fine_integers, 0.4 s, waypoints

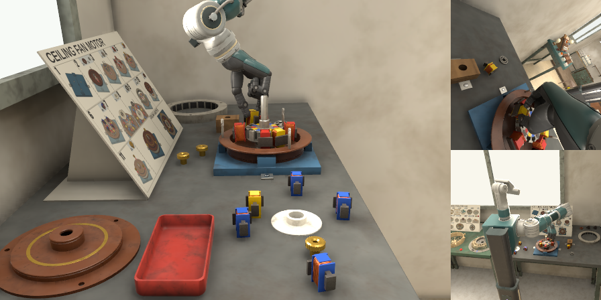R 485 -225 92, -5 17 -98, -88 -48 -4, 3, tips 16 35 124, 16 60 125, 6 45 63, -10 43 56, -22 42 51. Base. Camera 488 688 332, 6 -94 -34, -100 -5 -4
48518,-22452,9198,-25898,15347,1974,327,1554,3456,12381,1588,6046,12520,610,4522,6280,-1026,4299,5593,-2192,4156,5067,0,0,0

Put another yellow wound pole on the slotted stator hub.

48635,-22322,9003,-26448,15744,2541,0,2188,7363,10274,2367,2276,10290,603,4475,6304,-1062,4251,5566,-2149,4156,5057,0,-6,-1
